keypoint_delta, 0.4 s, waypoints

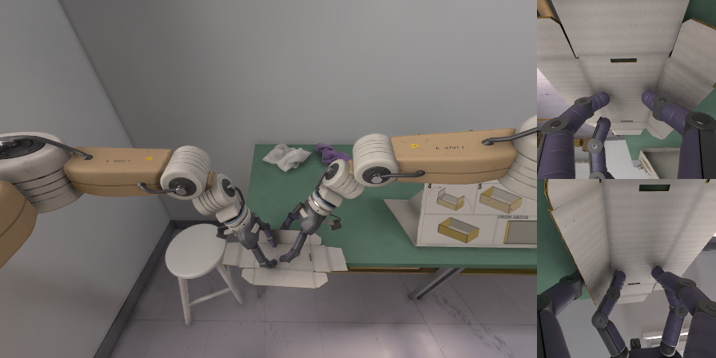R 41 432 279, -51 86 -9, -4 -13 -99, 75, tips 0 -47 146, 0 44 147. L 12 447 262, 51 86 -2, 4 0 100, 33, tips 0 24 146, 0 -26 147. Base. Camera 466, 0 61 79, 100 0 0

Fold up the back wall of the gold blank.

R499498497501500496501503507t500506499i500500500 L500505500498502504498502495t500503501i500499501 B499500500
